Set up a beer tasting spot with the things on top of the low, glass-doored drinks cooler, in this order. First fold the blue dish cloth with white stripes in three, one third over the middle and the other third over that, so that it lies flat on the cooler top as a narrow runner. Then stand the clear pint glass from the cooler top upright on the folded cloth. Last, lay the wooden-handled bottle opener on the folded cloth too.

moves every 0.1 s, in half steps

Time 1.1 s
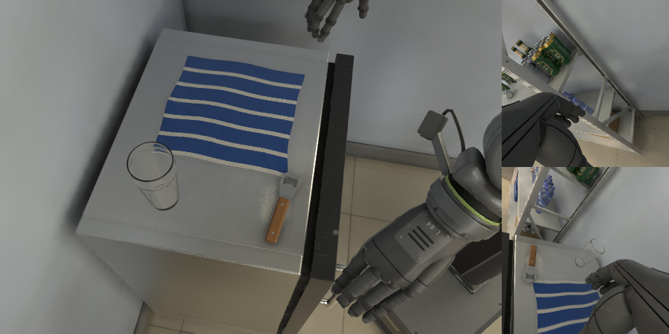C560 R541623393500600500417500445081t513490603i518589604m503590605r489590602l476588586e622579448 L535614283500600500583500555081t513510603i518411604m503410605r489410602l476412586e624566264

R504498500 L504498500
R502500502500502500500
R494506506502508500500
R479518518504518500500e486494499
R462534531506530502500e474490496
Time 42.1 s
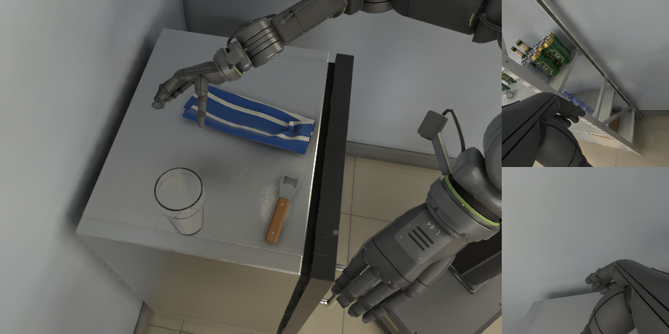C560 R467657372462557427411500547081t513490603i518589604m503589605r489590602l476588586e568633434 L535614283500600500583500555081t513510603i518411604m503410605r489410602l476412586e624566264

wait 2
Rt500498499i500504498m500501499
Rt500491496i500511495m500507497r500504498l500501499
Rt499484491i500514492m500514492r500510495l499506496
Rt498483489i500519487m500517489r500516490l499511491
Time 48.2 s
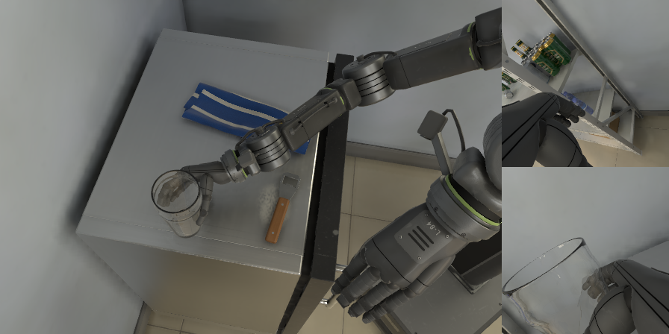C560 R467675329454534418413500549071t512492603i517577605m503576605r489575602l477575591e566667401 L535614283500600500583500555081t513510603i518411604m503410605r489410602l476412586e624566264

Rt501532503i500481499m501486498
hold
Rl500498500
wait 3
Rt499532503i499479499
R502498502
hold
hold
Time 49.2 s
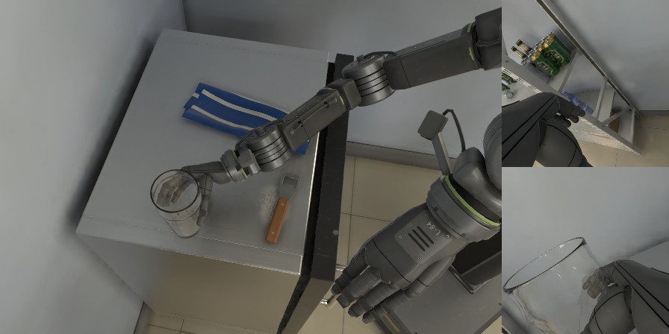C560 R467675329454534418413500549073t513491604i517578605m503576605r489576602l476571591e566667401 L535614283500600500583500555081t513510603i518411604m503410605r489410602l476412586e624566264

hold
R502480500t498531503l501499500
R502460500
R502428504500502500500e481470518
R507408515
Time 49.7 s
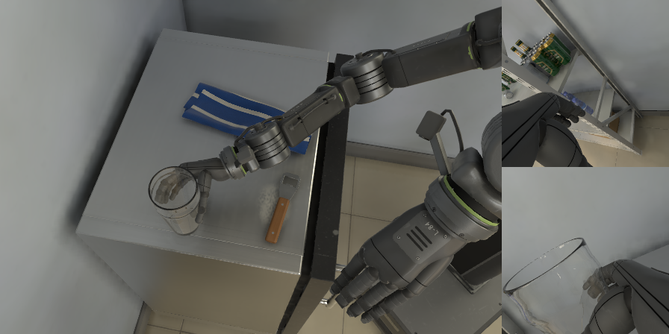C560 R467671329454535418413500549073t512491604i517578605m503577605r489576602l477571591e565666402 L534614283500600500583500555081t513510603i518411604m503410605r489410602l476412586e624566264

R516410549500506500500
R523430586500510500500
R530458620500516500500
R531478638500518502500t500529503r501495500e546472601
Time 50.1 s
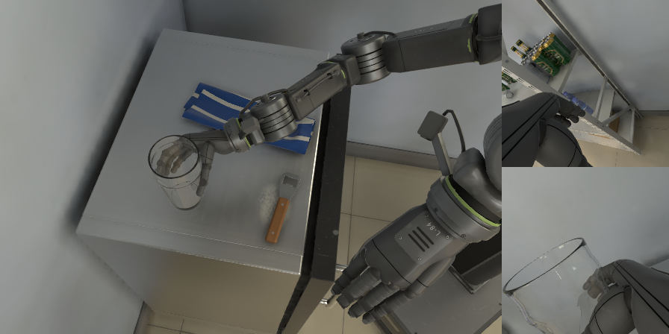C560 R469660340450535421415500553073t512491604i517578605m503577605r489576602l477571591e566660412 L535614283500600500583500555081t513510603i518411604m503410605r489410602l476412586e624566264

R534490648500520502500
R534494650500520502500
R536494650500520500500
R536494650500520500500
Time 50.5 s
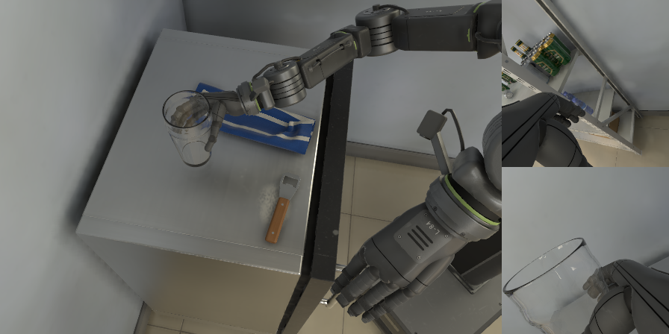C560 R472659361443534426421500561073t512492604i517577605m503577605r489576602l477571591e575656428 L534614283500600500583500555081t513510603i518411604m503410605r489410602l476412586e624566264

R534496650500520500500
R534496650500520500500e573474562
R532498648502520500500e574480552
R531502642502518500500e572488542
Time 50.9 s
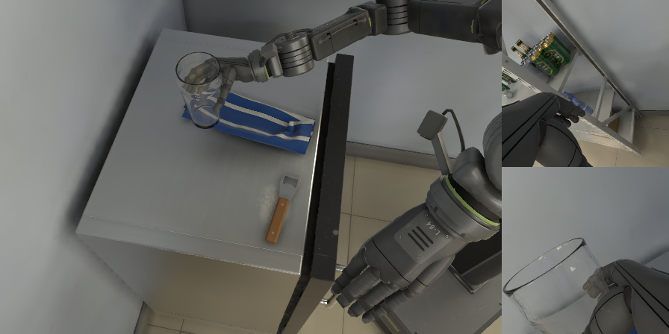C560 R476659384436534432427501569073t512492604i517577605m503577605r489576602l477571591e586652439 L535614283500600500583500555081t513510603i518411604m503410605r489410602l476412586e624566264

R525520610502516502500e558504523
R518538577
R511550541
R508548519500504500500t500528503i501479499m501485499l500498501
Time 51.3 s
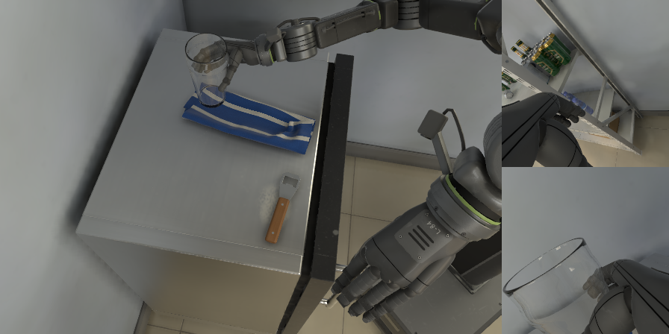C560 R479663401430535437433500574073t512492604i517577605m503577605r489576602l477571591e594653442 L535614283500600500583500555081t513510603i518411604m503410605r489410602l476412586e624566264

R506534506
hold
hold
R504500500
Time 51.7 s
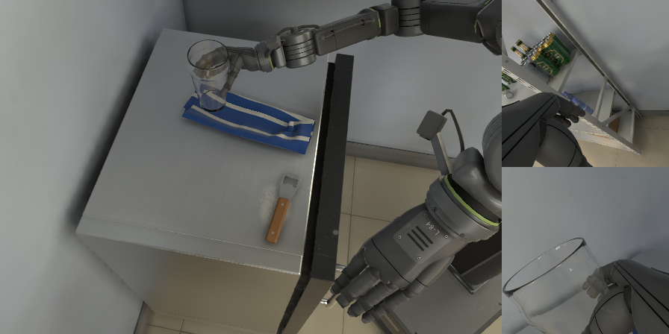C560 R479668402430535438433500575073t512492604i518577605m503576606r490576602l476571592e595656440 L534614283500600500583500555081t513510603i518411604m503410605r489410602l476412586e624566264

hold
hold
hold
R502500500t501528503i499479499r500495500
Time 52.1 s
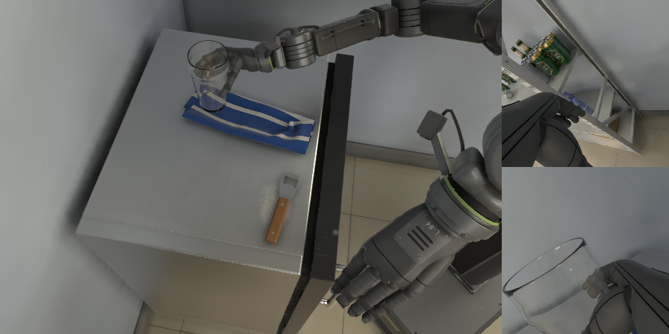C560 R479669402430535438434500575073t512492604i518577605m503576606r490576602l476571592e595656440 L534614283500600500583500555081t513510603i518411604m503410605r489410602l476412586e624566264

R502504500
R502508500
R502510498
R502512498
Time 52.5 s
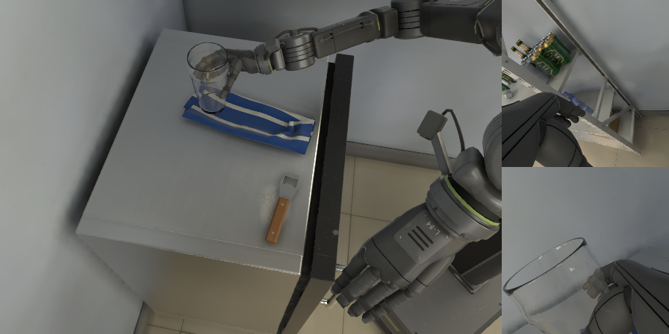C560 R479670402430535438433500575072t512492604i517577605m503576606r489575602l476571592e595657440 L534614283500600500583500555081t513510603i518411604m503410605r489410602l476412586e624566264

R502512498
R504514500
R504512500
R504512500
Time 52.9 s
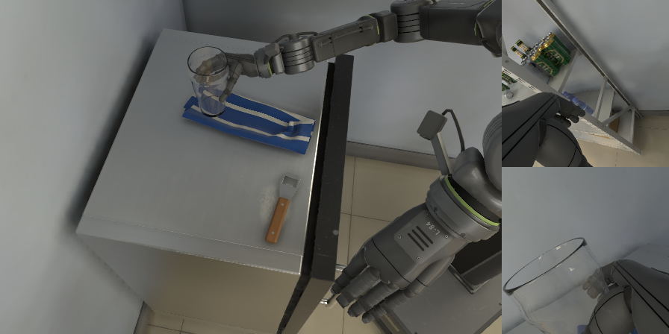C560 R479673402430535438434500575072t512492604i517577605m503576606r489575602l476571592e596659438 L534614283500600500583500555081t513510603i518411604m503410605r489410602l476412586e624566264

R504512500
R504512500
R504512500
R504512500
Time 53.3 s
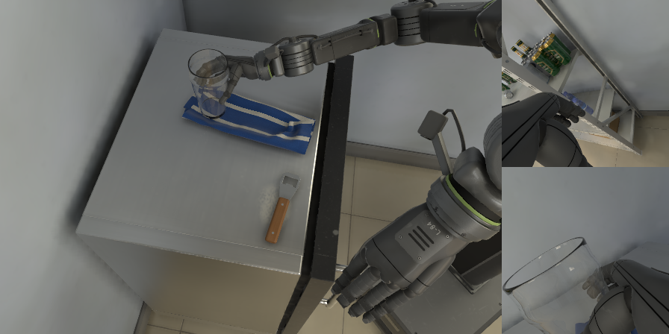C560 R479675402430534438433500575072t514492604i518577605m504576606r490575602l477570592e596660437 L535614283500600500583500555081t513510603i518411604m503410605r489410602l476412586e624566264

R504496500
hold
hold
hold
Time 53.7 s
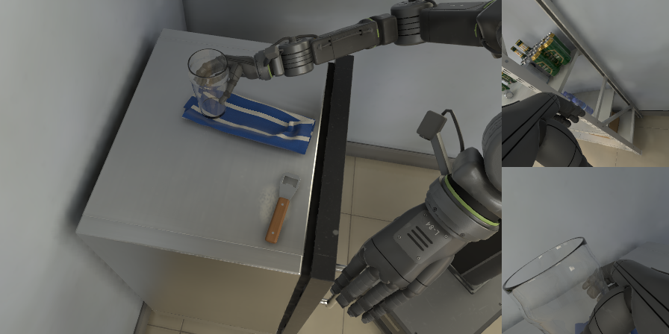C560 R479675402430535438434500575072t514492604i517577605m504576606r490575602l477570592e596660437 L534614283500600500583500555081t513510603i518411604m503410605r489410602l476412586e624566264

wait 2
R502498498t498524504i500482500m500488499r500496500l501499500
Rt499510502i500492500m500495499r500498500
Rt500501500i500501500m500501500r500501500l500501500
Rt501501500i500501500r500501500
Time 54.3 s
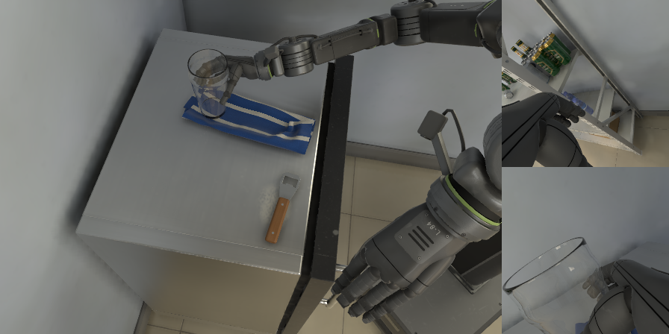C560 R479674402430535438434500575076t513489603i517578605m503577606r489576602l477571592e596660437 L535614283500600500583500555081t513510603i518411604m503410605r489410602l476412586e624566264

Rt500500499i500502500m500502500r500502500
Rt500499499i500502500m500502500r500502500
Rt500496498i500504500m500505500r500505500l500505499
Rt500489494i500514496m500516497r500513499l500514495
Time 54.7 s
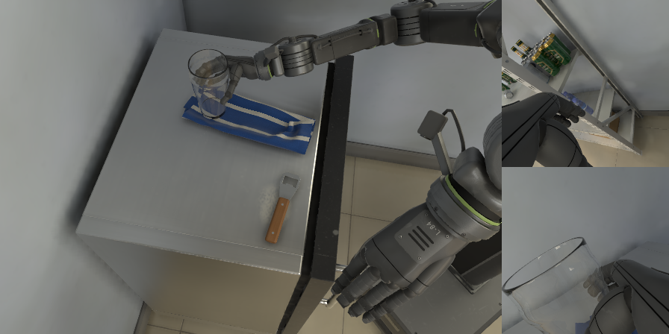C560 R479675402430535438434500575080t514488602i518582605m503580606r489579602l477572592e596660437 L535614283500600500583500555081t513510603i518411604m503410605r489410602l476412586e624566264

Rt498487493i500516494m500518495r500517496l500517493
Rt497491495r500516495l500518490
R504498502t499497498
R513494509t501502501r500505498
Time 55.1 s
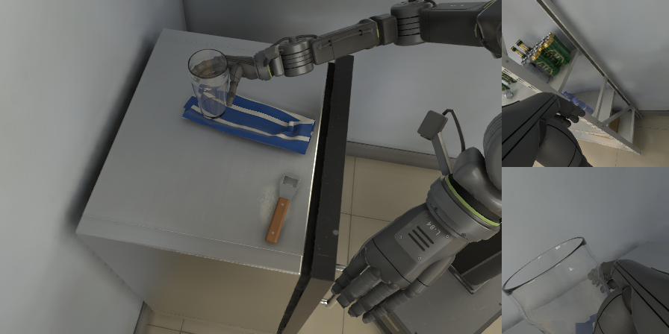C560 R479675402430535438434500575081t511476596i518597599m503598601r489597598l477593582e596660437 L535614283500600500583500555081t513510603i518411604m503410605r489410602l476412586e624566264

R528490520t501504502l500503497
R547484536t503504502
R564480553l500501499
R579476560t501501501e578464542
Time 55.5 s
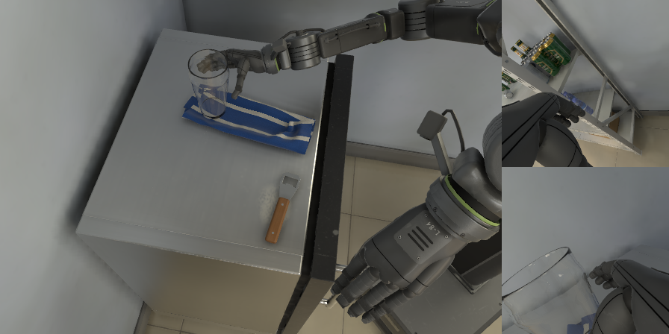C560 R484673407430535438434500575081t514481598i518598599m503598601r489599597l477595580e602658441 L535614283500600500583500555081t513510603i518411604m503410605r489410602l476412586e624566264

R587474559502498500500t498500501i500499501m500498501r500498501l500497503e586456541
R596478524509494493500t498506504i500494504m500492504r500492504l500492506e583450540
R603484482519488486500t499511505i500489506m500487504r500487505l500490507e575452532
R605490437528484480500t500512505i500488505m500488503r500488504l500491506e564470519
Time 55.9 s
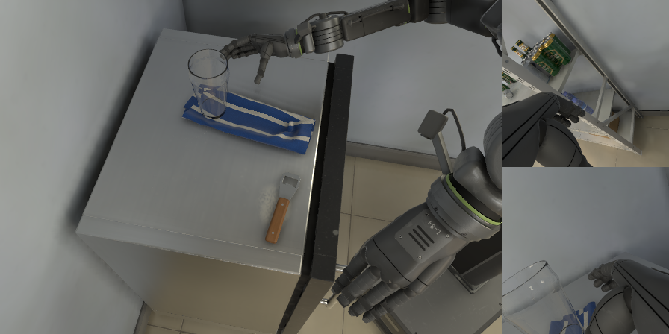C560 R498670413432539438432499573081t513485601i518593602m503591604r489592601l476589585e614651447 L535614283500600500583500555081t513510603i518411604m503410605r489410602l476412586e624566264

R605496407534482477500t500513503i500487503m500489501r500490501l500492505e548490504
R595498388536480475500t500510502i500490501m500489501r500489500l500494503e520496500
R581500377538478473500i500489500m500487500r500488500l500493503
R556502367538476471500t500501500i500488500m500488500r500488500l500492503
